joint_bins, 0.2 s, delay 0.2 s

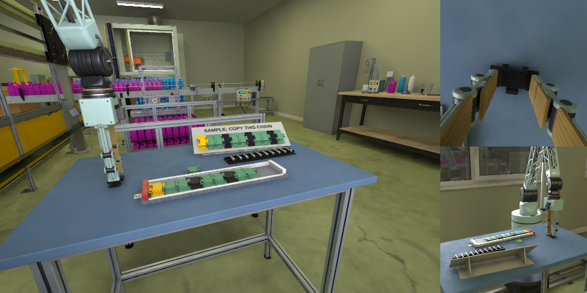R joints 16 24 130 0 27 76, 563 -157 43, 0 0 -100, 100 -3 0, 52. Torso joints 27. Camera -152 -304 324, 91 -29 -31, -31 -95 -3

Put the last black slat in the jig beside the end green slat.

128 129 128 128 127 128 76 128
